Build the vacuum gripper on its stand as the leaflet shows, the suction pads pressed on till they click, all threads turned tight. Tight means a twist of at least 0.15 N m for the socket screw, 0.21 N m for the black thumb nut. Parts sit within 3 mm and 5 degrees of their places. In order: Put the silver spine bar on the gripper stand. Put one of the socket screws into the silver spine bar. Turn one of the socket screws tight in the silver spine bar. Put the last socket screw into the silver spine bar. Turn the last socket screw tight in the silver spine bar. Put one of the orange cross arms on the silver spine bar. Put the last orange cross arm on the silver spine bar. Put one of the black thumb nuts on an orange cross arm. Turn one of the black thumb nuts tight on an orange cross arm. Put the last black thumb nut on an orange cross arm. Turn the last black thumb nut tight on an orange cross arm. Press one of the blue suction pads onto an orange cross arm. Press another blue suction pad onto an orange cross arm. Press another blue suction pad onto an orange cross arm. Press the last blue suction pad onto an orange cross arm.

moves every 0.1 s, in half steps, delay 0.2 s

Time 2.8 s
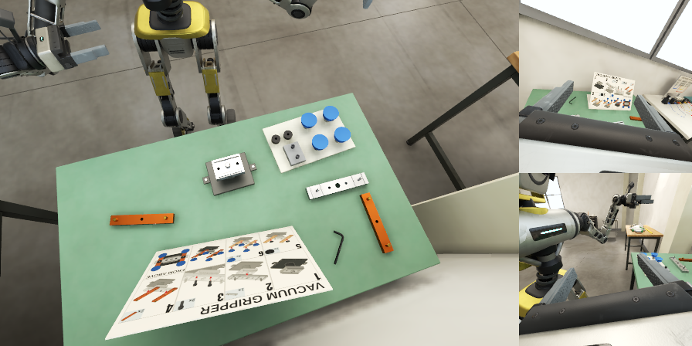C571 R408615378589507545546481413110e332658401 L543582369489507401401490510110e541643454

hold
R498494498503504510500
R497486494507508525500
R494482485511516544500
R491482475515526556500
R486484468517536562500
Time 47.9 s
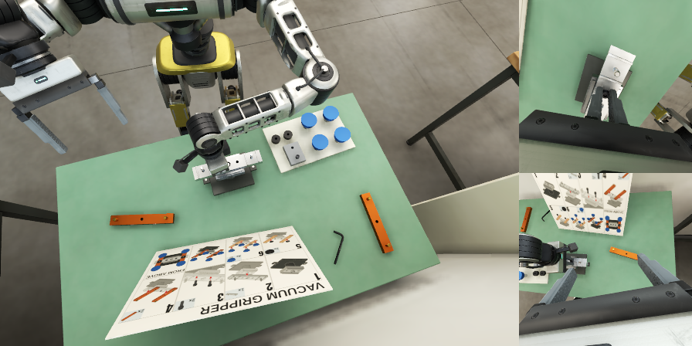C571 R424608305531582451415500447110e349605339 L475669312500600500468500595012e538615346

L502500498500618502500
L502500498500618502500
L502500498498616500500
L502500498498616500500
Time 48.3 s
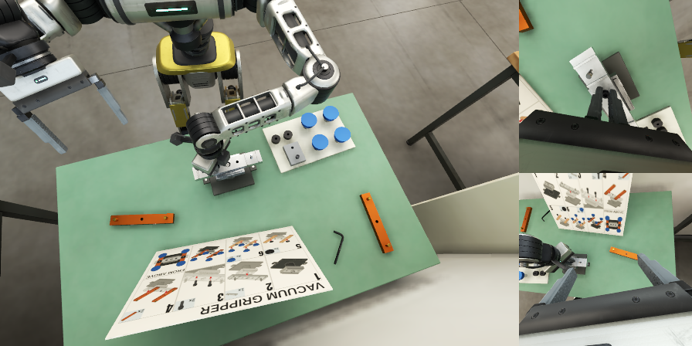C571 R424608305531582451415500447110e349605339 L475669313500600501554500584012e539614346

L502500498498618500500
L502500498498618500500
L502500498500616500500
L500500498500616500500
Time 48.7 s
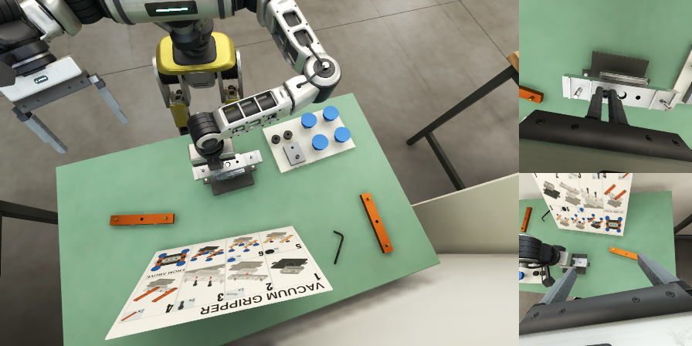C571 R424608305531582451415500447110e349605339 L475669313500600500599500511012e539613346

L500500498500610500500
L500500498498568500500
L500500498498524500500
hold
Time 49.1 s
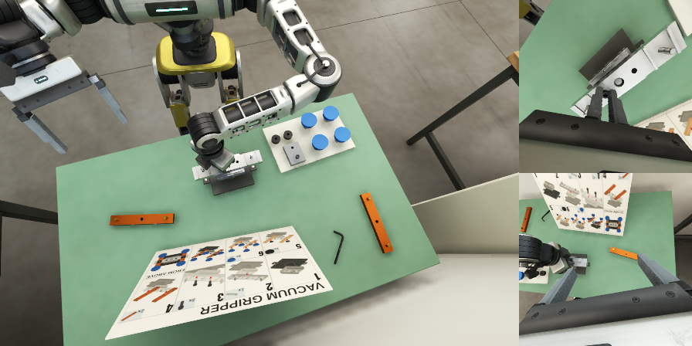C571 R424608305531582451415500447110e349605339 L475669313500600501573500431012e539612346

L500500498500500500500
hold
L500500498500498500510
hold
L500500498500488500500
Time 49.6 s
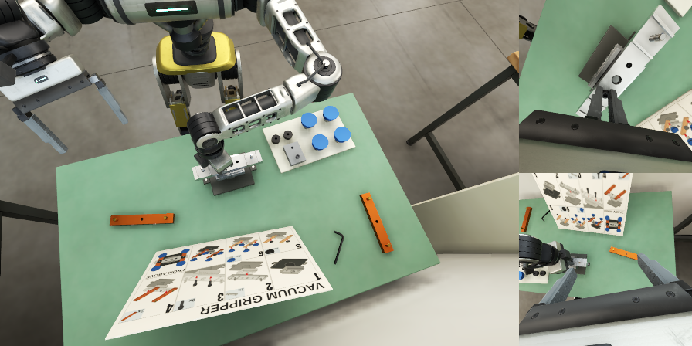C571 R424608305531582451415500447110e349605339 L475669313500600500565500424012e539612346

L500500500500448500500
L500502502500406500500
L500502502500386500500
L500500500500382500500e500500500
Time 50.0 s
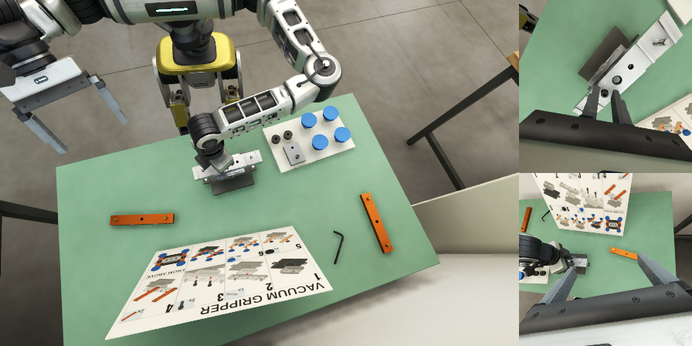C571 R424608305531582451415500447110e349605339 L475669312500600500572500430022e539612346

L500498500500384500500
L498498500500384500500
L498500500500382500500
L500500500500382500500
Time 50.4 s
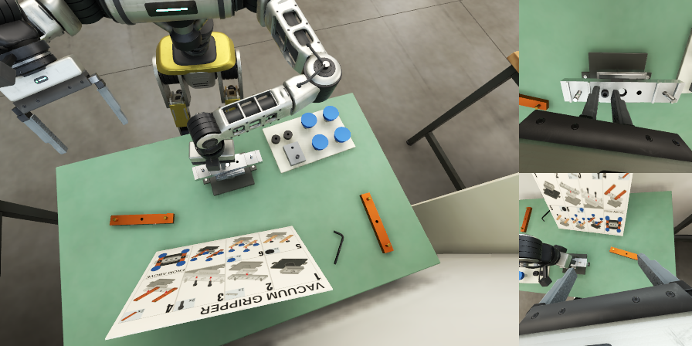C571 R424608305531582451415500447110e349605339 L475669312500600500598500519022e539613346

L502502500500384500500
L502502500500384500500
L500500500500384500500
L498498500500384500500
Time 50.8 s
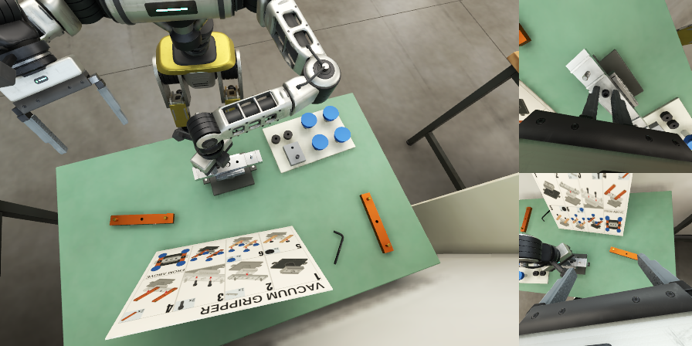C571 R424608305531582451415500447110e349605339 L475669312500600500547500588022e539614346

L498500500500382500500
L500500500500382500500
L500500500500384500500
L500500500500384500500e500502500
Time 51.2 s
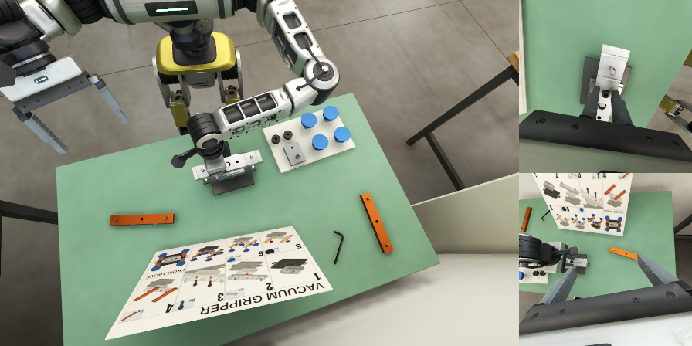C571 R424608305531582451415500447110e349605339 L475669312500600500461500592022e539616346

L500500500500384500500
L500500500500382500500
L500500500500382500500
L500500500500384500500
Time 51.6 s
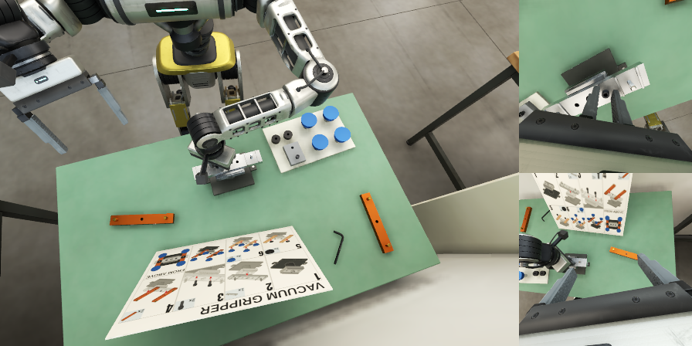C571 R424608305531582451415500447110e349605339 L475669312500600500404500528022e539617347

L500500500502384500500
L500500500502392500478
L500500500500432500500
hold
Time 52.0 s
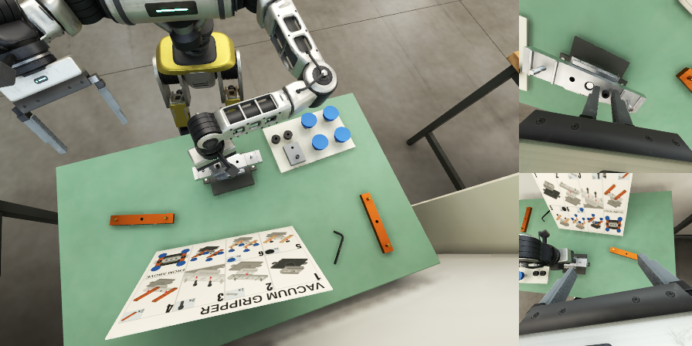C571 R424608305531582451415500447110e349605339 L475669312499600500418500443022e538619347

hold
L500502500500508500500
L500502500500550500500
L500502500500594500500
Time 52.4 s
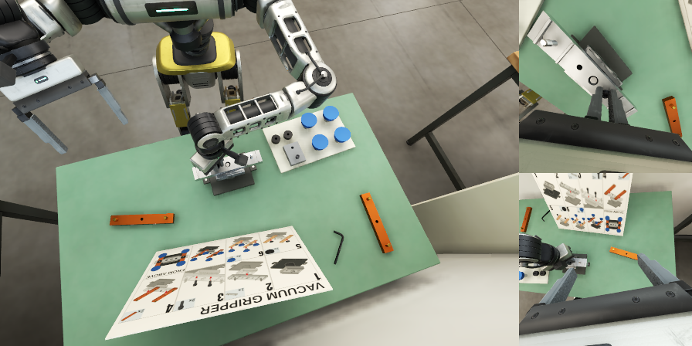C571 R425608305531582451415500447110e350605339 L475669312499600500438500421012e538620347

L500502500500612500500
L500502500500616500500
L500502500498618500500
L500502500498618500500
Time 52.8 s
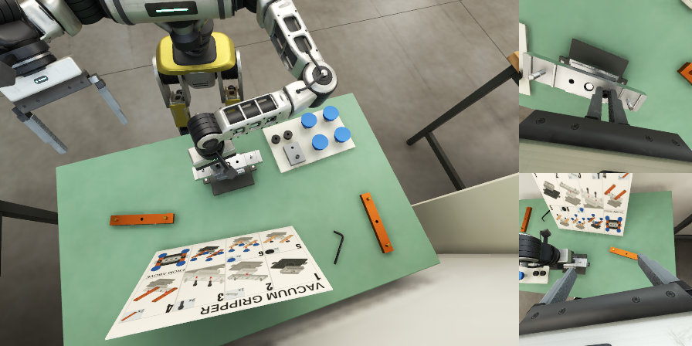C571 R424608305531582451415500447110e349605339 L475669312500600500405500469012e538619347

L502502500500616500500
L502502500500616500500
L502502500500618500500
L502502500500618500500
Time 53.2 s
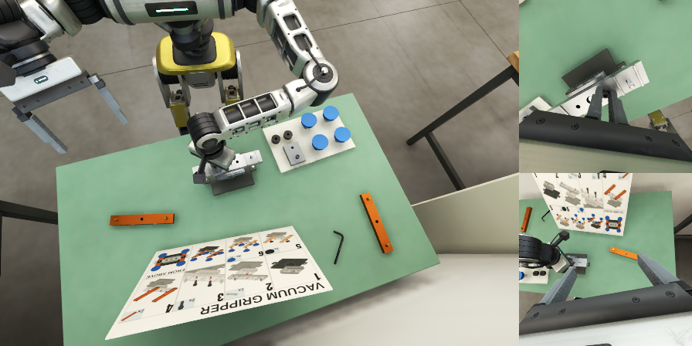C571 R424608305531582451415500447110e349605339 L475669312500600500411500545012e539617346

L502502500500616500500
L502502500500616500500
L502502498500618500500
L502502498498618500500
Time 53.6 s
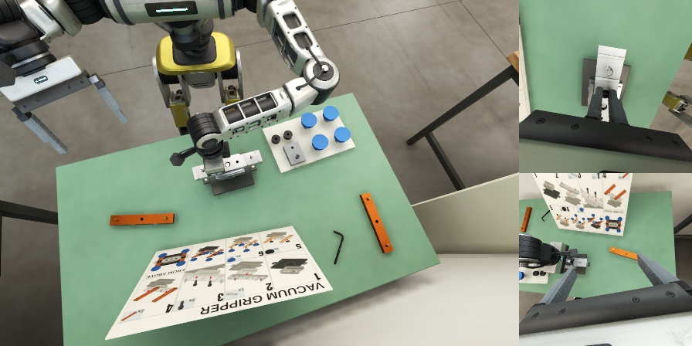C571 R424608305531582451415500447110e349605339 L475669312500600500490500599012e539615346

L502502498498616500500
L502502498500616500500
L502502498500618500500
L502502498498618500500
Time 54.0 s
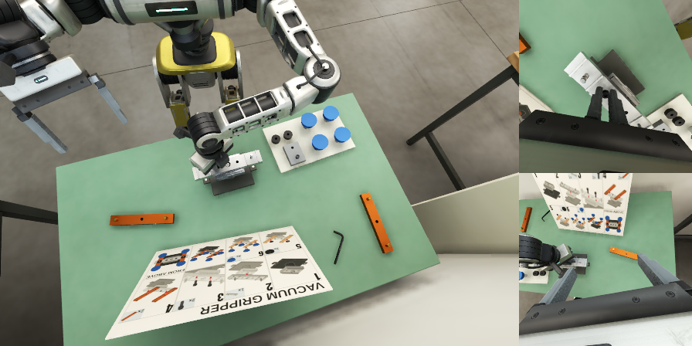C571 R424608305531582451415500447110e349605339 L475669313500600500571500570012e539614346

L502502498498616500500
L502502498498616500500
L500502498500618500500
L500502498500610500500
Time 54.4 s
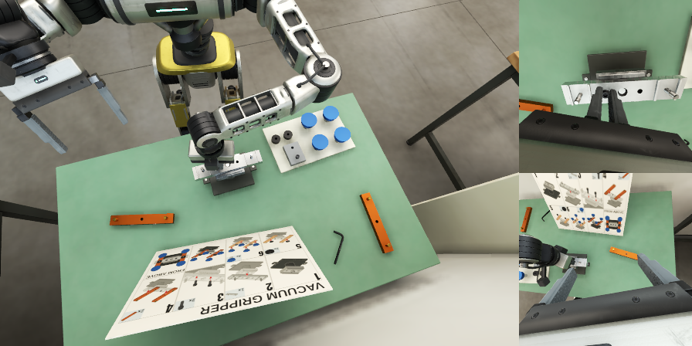C571 R424608305531582451415500447110e349605339 L475669313500600500599500489012e539613346

L500502498500568500500
hold
hold
L500502498498500500500
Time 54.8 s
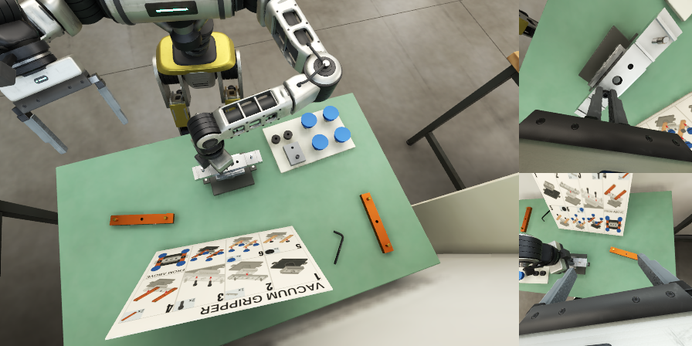C571 R424608305531582451415500447110e350605339 L475669313500600501566501425012e539612346

hold
hold
L500502498500496500510
L500502498500488500500
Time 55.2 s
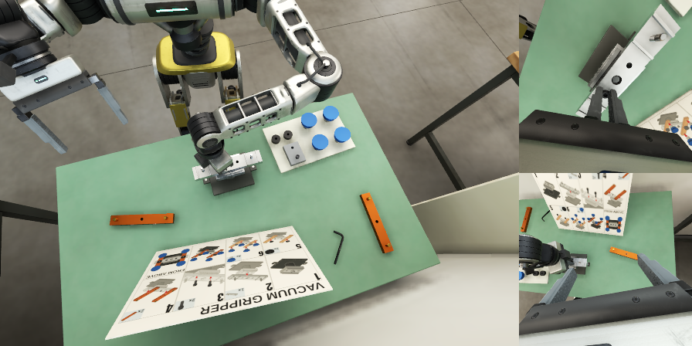C571 R424608305531582451415500447110e349605339 L475669313500600500565500424012e539612346

L500500498500448500500
L500500500500404500500
L500500500500386500500e500498500
L500500500500384500500
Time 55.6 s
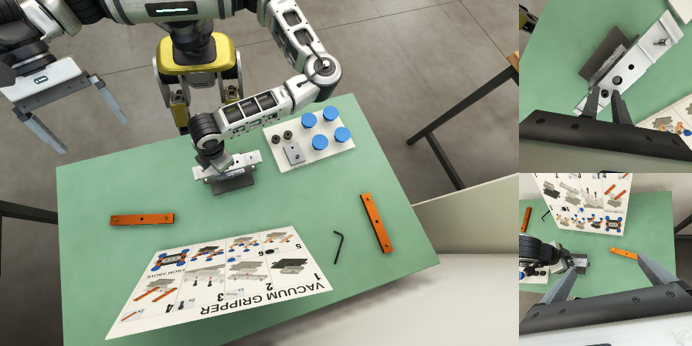C571 R424608305531582451415500447110e349605339 L475669312500600500577500436022e539612346

L498500500500384500500
L498500500500382500500
L500500500500382500500
L500500500500384500500
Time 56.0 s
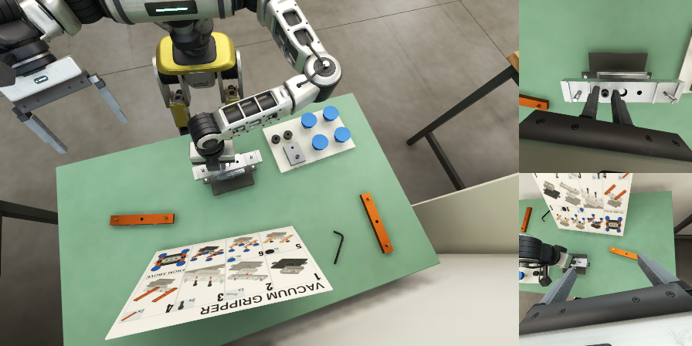C571 R425608305531582451415500447110e349605339 L475669312500600500598500518022e539612346

L500500500500384500500
L500500500500384500500
L500500500500382500500
L500500500500382500500
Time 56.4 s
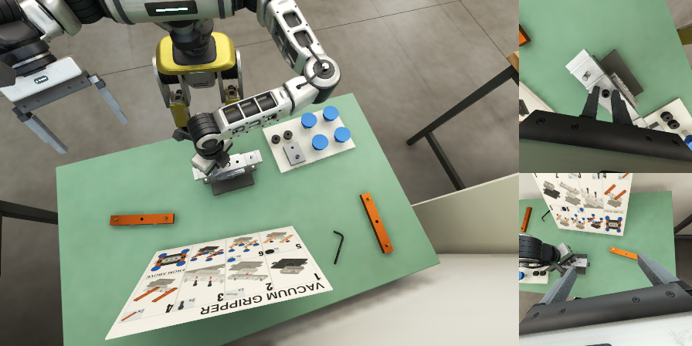C571 R424608305531582451415500447110e349605339 L475669312500600500547500588022e539614346

L500500500500384500500
L500500500500384500500
L500500500500384500500
L500500500500384500500
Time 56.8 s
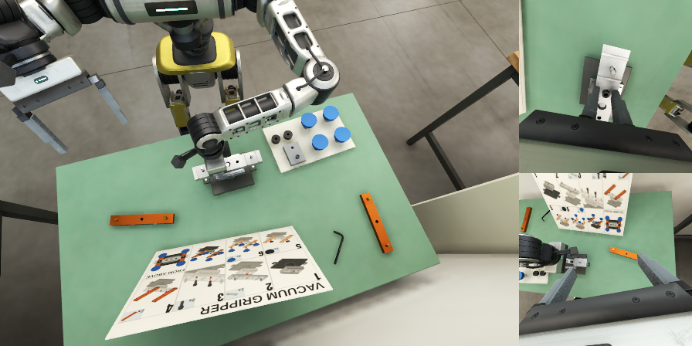C571 R424608305531582451415500447110e349605339 L475669312500600500461500592022e539616346

L500500500500382500500
L500500500500382500500e500502500
L500502500500384500500
L500500500500384500500
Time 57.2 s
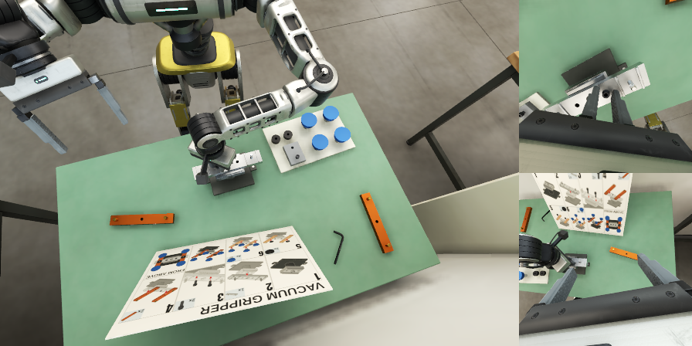C571 R424608305531582451415500447110e349605339 L475669312500600500408500539022e539618347

L500500502502382500500
L500500500502392500478
L500500498500432500500
hold
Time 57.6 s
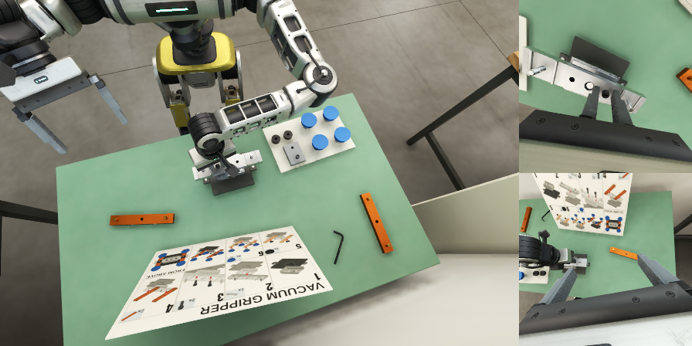C571 R424608305531582451415500447110e349605339 L475669313500600500418500443022e539619347

hold
L500502500500508500500
L500502500500550500500
L500502500500594500500
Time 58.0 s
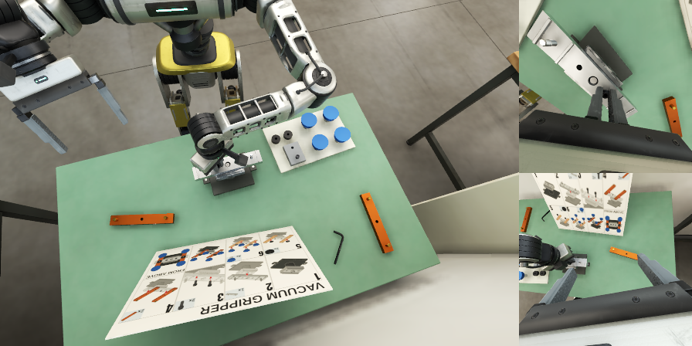C571 R424608305531582451415500447110e349605339 L475669312499600500438500421011e538620347

L500502500500614500500
L500502500500616500500
L500500500498616500500
L502500500498618500500
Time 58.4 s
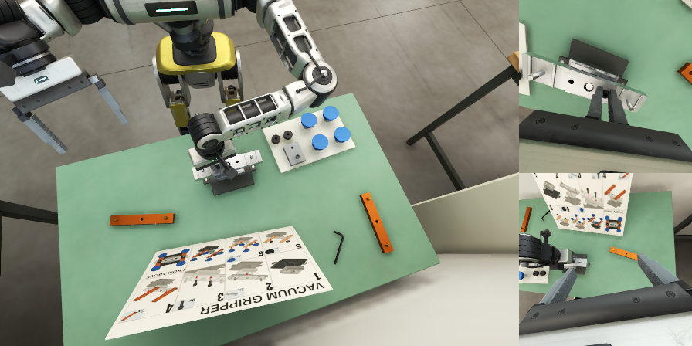C571 R424608305531582451415500447110e349605339 L475669312500600500405500469011e538618347

L502500500500618500500
L502500500500618500500
L502500500500618500500
L502500500500618500500
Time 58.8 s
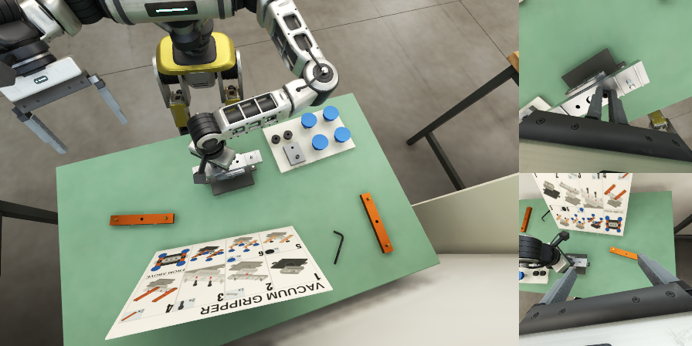C571 R424608305531582451415500447110e349605339 L475669312500600500416500554012e539617347

L500500498500618500500
L500500498500618500500
L500500498500618500500
L500500500498620502500
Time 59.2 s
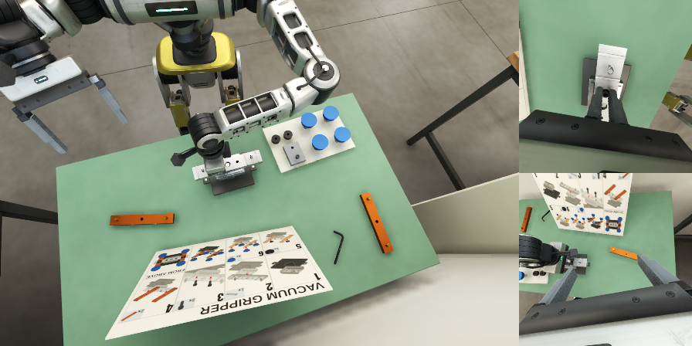C571 R424608305531582451415500447110e349605339 L475669313500600500489500599012e539615346

L500500500500618502500
L500500500500618500500
L500500502500618500500
L500500502500618500500
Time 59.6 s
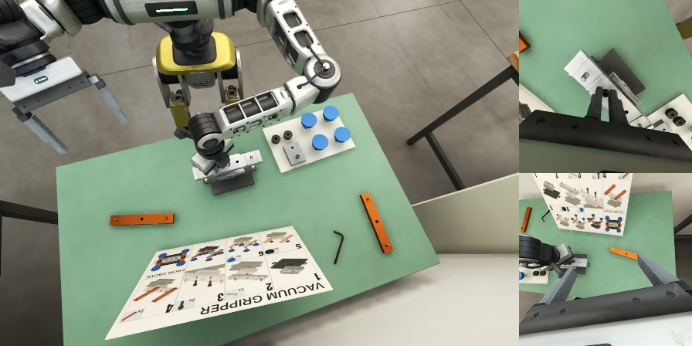C571 R424608305531582451415500447110e349605339 L475669312499600500571500571012e539614346

L500500500500618500500
L500500500500618500500
L502500500498618500500
L502500500498610500500
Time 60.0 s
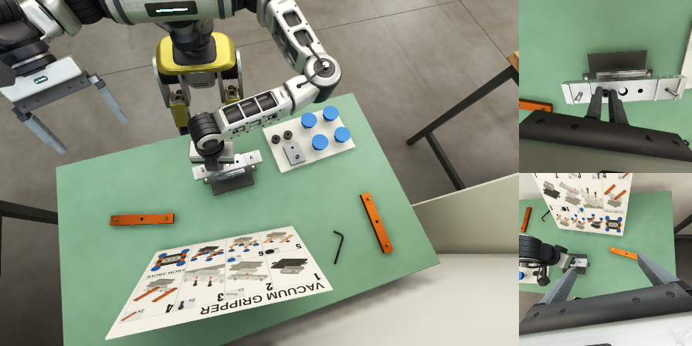C571 R424608305531582451415500447110e349605339 L475669312499600500599501490012e539613346

L502500500500570498500
L502500500500526498500
hold
hold
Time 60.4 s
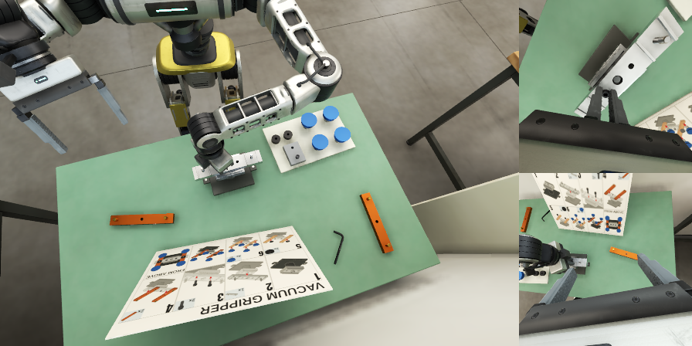C571 R424608305531582451415500447110e349605339 L475669313500600500567500426012e539612346

L500500498500500500510
hold
L500500500
hold
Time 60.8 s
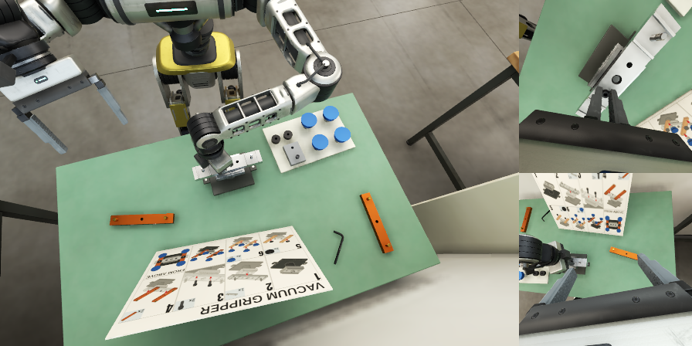C571 R424608305531582451415500447110e349605339 L475669312500600500565500424022e539612346

L500490500500496500500
L502468500500490500500
L514452504500472500500
L531444508500446500500
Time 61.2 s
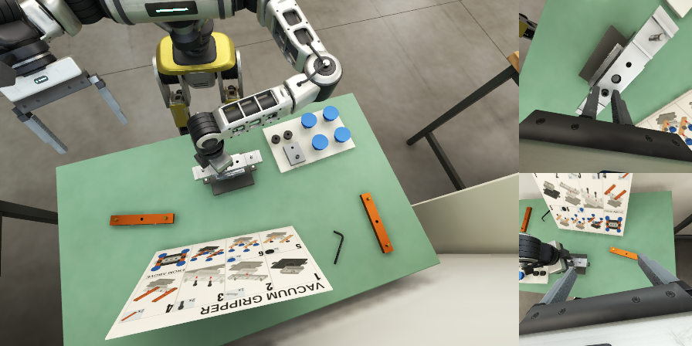C571 R424608305531582451415500447110e349605339 L475669312500600500566500425022e539612346

L549454512500428500500e542472523
L559472515500422500500e548480532
L563488516500420500500e548494534
L561498515502418500500e544498536
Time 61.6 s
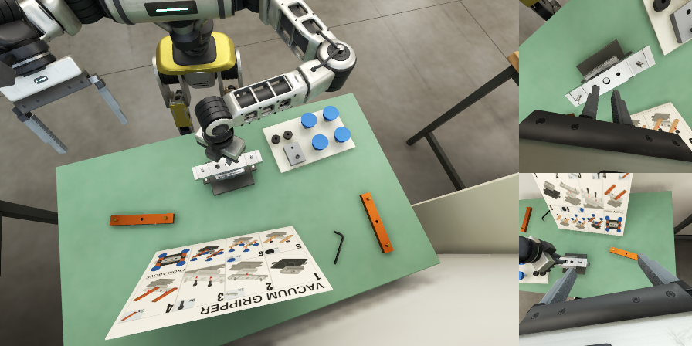C571 R424607305531582451415500447110e349605339 L483657314500600500592500460022e545606349

L557504513502418500503
L555506513500420500500
L553506512500420500500
L553506512500420500500
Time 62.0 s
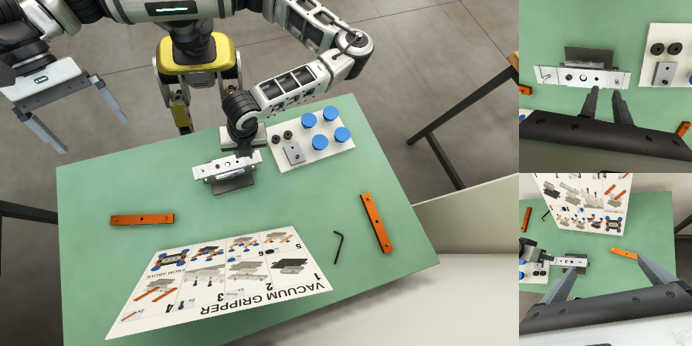C571 R424608305531582451415500447110e349605339 L496657317500600500598500521025e555605357

L553508512500420500500
L553508514500420500500
L553508514502420500500
L553508512502420500500
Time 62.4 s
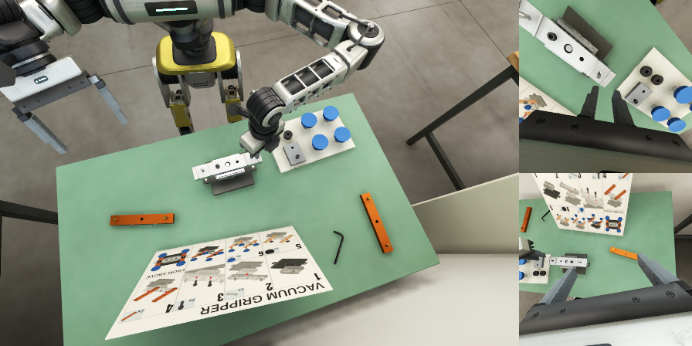C571 R424608305531582451415500447110e349605339 L507658320500600499573501568025e563606365

L555510513500420500500
L555512513500420498500e525496541
L557514513500420498503
L559516513500420500500
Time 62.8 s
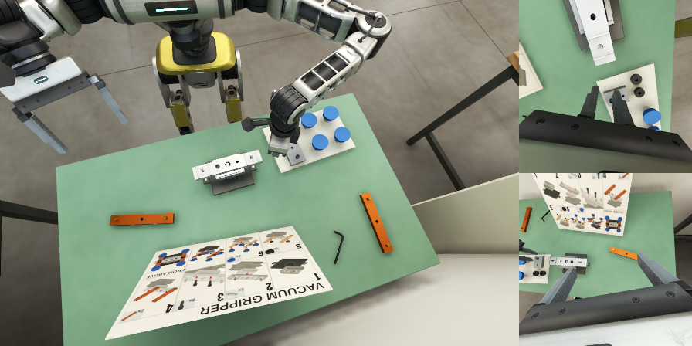C571 R424608305531582451415500447110e349605339 L520660323500600500513500599025e569607374

L561524515500420500500
L561534515500422500500
L549540512500436500500
L531538508500456500500
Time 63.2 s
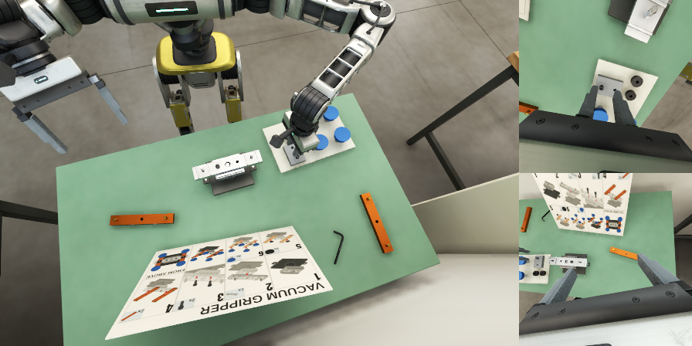C571 R425608305531582451415500447110e349605339 L533665326500600500453500588028e574608384

L514528504500476500500
L504514500
hold
L498500500500500500500
